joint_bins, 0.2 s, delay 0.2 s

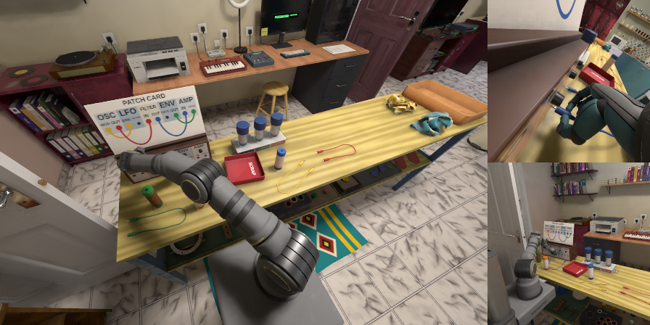R joints -29 64 18 51 -54 87 151, 559 222 45, 31 -2 -95, -5 -100 0, 2, tips 16 28 90, 16 47 92, 6 38 53. Torso joints 521. Base. Camera 11 131 668, 59 -24 -77, -37 -93 0

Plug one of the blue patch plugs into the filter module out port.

128 128 128 128 128 128 128 0 128 131 126 128 125 127 128 128 128 128 128 128 128
